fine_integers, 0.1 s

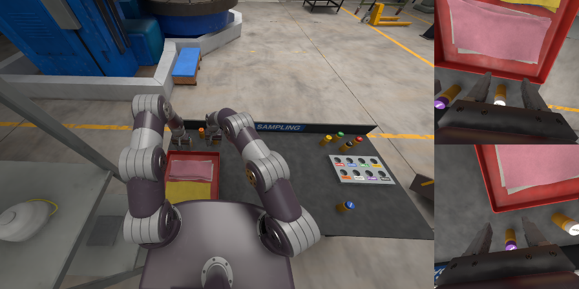R 533 49 130, 0 0 -100, -1 100 0, 65. L 494 229 130, -1 0 -100, -1 100 0, 65. Base. Camera 18 6 875, 57 3 -82, 5 -100 0
53287,4929,13038,147,-31397,-39,6471,49405,22898,12982,178,-31363,57,6451,0,0,0

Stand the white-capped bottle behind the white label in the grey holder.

53220,4912,13077,150,-31405,-44,6416,49339,22876,13014,179,-31372,49,6417,4647,93,-18
